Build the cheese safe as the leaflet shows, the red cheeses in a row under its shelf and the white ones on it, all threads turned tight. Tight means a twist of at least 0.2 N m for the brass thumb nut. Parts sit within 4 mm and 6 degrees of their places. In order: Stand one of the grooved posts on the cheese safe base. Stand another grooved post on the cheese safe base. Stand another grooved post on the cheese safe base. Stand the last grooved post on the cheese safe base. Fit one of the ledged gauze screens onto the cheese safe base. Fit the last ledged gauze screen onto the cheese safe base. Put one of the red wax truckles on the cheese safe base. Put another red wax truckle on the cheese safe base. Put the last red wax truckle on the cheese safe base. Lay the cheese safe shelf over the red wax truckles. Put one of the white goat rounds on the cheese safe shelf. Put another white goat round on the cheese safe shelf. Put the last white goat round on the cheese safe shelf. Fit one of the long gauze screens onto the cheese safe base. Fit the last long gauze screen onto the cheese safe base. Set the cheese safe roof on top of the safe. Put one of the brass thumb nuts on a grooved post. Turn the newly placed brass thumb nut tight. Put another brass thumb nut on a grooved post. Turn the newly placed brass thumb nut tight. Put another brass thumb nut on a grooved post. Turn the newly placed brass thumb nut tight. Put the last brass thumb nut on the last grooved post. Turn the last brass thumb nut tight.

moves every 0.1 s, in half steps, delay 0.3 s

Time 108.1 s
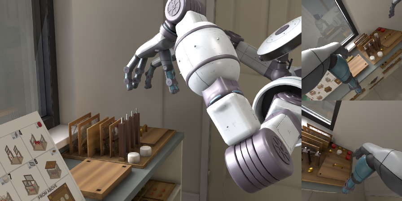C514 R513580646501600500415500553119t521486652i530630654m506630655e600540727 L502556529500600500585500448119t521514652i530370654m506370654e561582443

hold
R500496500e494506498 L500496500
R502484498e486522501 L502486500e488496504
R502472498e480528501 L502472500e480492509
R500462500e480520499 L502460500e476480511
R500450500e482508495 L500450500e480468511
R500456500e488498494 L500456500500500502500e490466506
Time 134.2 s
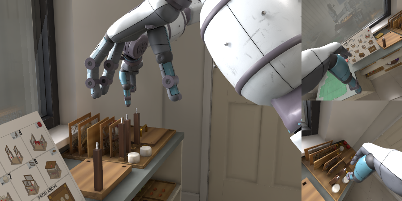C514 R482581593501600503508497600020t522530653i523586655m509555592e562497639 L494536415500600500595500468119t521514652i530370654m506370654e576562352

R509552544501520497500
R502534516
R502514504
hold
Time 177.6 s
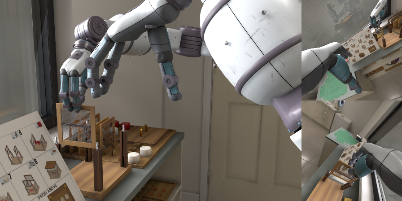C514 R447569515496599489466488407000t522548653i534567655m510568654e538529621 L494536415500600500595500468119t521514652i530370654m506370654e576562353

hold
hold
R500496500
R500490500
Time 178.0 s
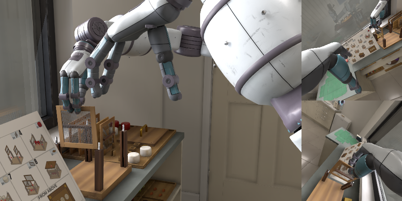C514 R447570515496599489466488407000t522548653i534567655m510568654e539529621 L494536415500600500595500468119t521514652i530370654m506370654e576562353

R500486500
R500486500
R500490500
hold
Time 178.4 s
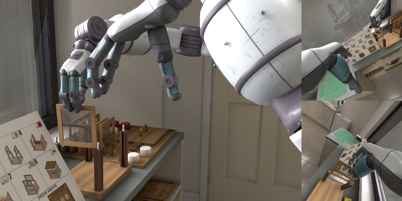C514 R447568515496599489466488407000t522548653i534567655m510568654e539528621 L494536415500600500595500468119t521514652i530370654m506370654e576562353

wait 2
R500504500502500504500
R500506500503500507500
R500504500
hold
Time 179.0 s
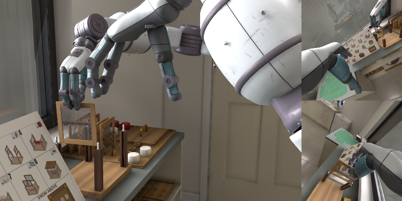C514 R447567515496599489466488407000t522548653i534567655m510568654e539528621 L494536415500600500595500468119t521514652i530370654m506370654e576562353

hold
R500504500501502502500
hold
R500502500
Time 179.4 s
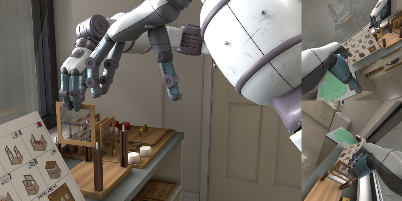C514 R447568515493599490466488407000t522548653i534567655m510568654e539527621 L494536415500600500595500468119t521514652i530370654m506370654e576562353

hold
hold
hold
R497500499
R498502501
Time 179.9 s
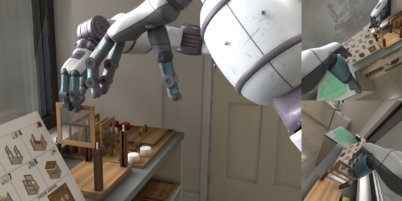C514 R447569515492599491465488407000t522548653i534567655m510568654e539527622 L494536415500600500595500468119t521514652i530370654m506370654e576562353

R500504500
R500504500
R500506500
R500506500
R500506500
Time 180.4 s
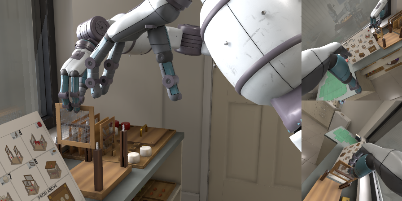C514 R446569515492599491465488407000t522548653i534567655m510568654e539528622 L494536415500600500595500468119t521514652i530370654m506370654e576562353

hold
hold
hold
R500528500e498510501
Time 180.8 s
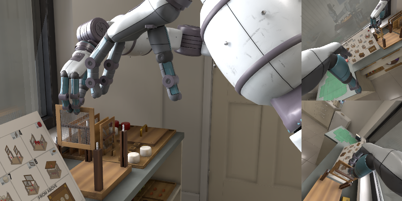C514 R446571515492599491465488407000t522548653i534567655m510568654e539529622 L494536415500600500595500468119t521514652i530370654m506370654e576562353

R500556500e500522506
R500574500e499538507
R500576500e498538505
R500574500e500538506
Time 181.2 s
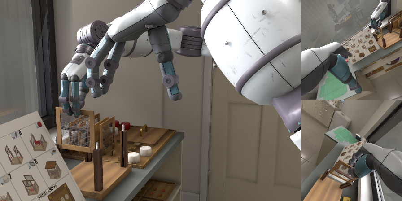C514 R446576515492599491465488407000t522548653i534567655m510568654e539531622 L495536415500600500595500468119t521514652i530370654m506370654e576562353

R500572500e500540504
R502566499e499534503
R500554500e502526504
R500540500e501520502
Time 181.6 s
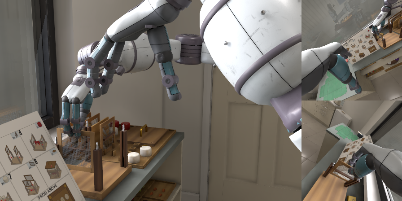C514 R446592515492599491465488407000t522548653i534567655m510568654e538539623 L494536415500600500595500468119t521514652i530370654m506370654e576562353

R500526500t501509497i499495498m499495498e500514500
R500512500t500503499i500498499m500498499e500506500
Rt500499500i500501500m500501500e500502500
hold
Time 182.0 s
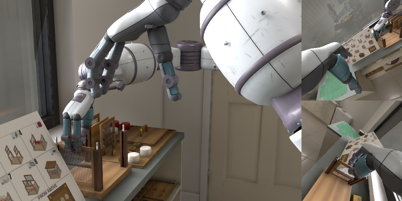C514 R446601515492599491465488407000t522548653i534567655m510568654e538543623 L494536415500600500595500468119t521514652i530370654m506370654e576562353

Ri500501500m500501500
Rt500499500i500501500m500501500
Rt500497500i500503500m500503500
Rt500492500i500508500m500507500
hold
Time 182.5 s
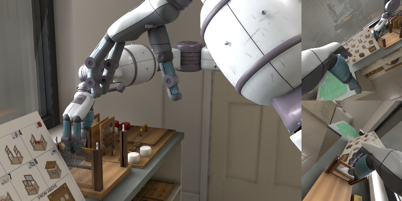C514 R446602515492599491465488407003t521546653i534569655m510569654e538544623 L494536415500600500595500468119t521514652i530370654m506370654e576562353

Rt500496500
hold
hold
Rm499500500
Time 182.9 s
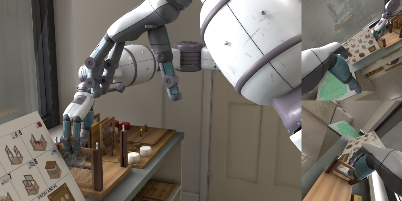C514 R446602515492599491465488407015t521540653i534575655m510575654e538544623 L494536415500600500595500468119t521514652i530370654m506370654e576562353

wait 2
R500480500
R501460502
R503440512500508500500e510458513
R505436528499518498500e519442527
R512440560499530498500e539434553
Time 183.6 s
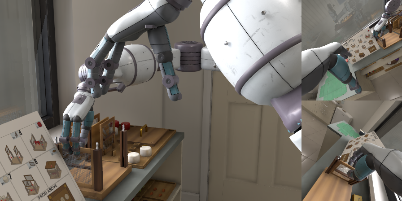C514 R446599515492599491466488407017t521539653i534577655m509577655e538542623 L494536415500600500595500468119t521514652i530370654m506370654e576562353

R515454591499540498500e555430571
R517468610499548498500e565428575
R517480616501554497500i500499500e568426567
R519490615501558497500e568424556
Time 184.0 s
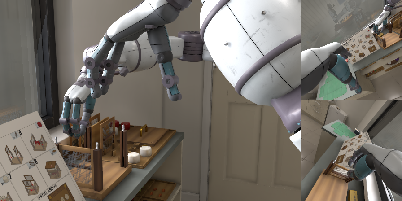C514 R447588521491599492454489412017t521539653i534577655m509577655e543533629 L494536415500600500595500468119t521514652i530370654m506370654e576562353

R519500611500558496500e565438549
R517496610500558496500e560448540
R517500610500560496500t500501500e553460535
R516500612500562496500e547470531
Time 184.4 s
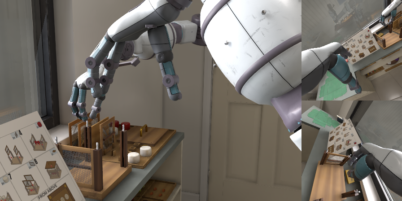C514 R451584546490599496423490437017t521539653i534576655m509577655e557517644 L494536416500600500595500468119t521514652i530370654m506370654e576562353

R516504614500560496500e542482528
R516514614500558496500e539490527
R514522613500556496500e531498524
R514536602501548497500e524506521
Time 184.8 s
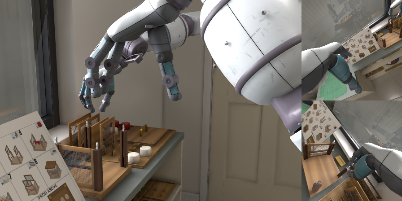C514 R455583573492600500402492482016t521540653i534576655m509577655e572508654 L494536415500600500595500468119t521514652i530370654m506370654e576562353

R511550586501540497500m500499500
R507558555501530497500
R501552530501522497500
R499534509
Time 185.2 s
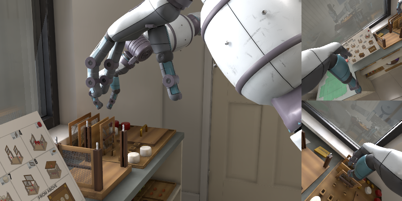C514 R459589596494600501402494519016t521540653i534576655m509577655e578509660 L494536415500600500595500468119t521514652i530370654m506370654e576562353

R498512501502504499500
hold
hold
hold
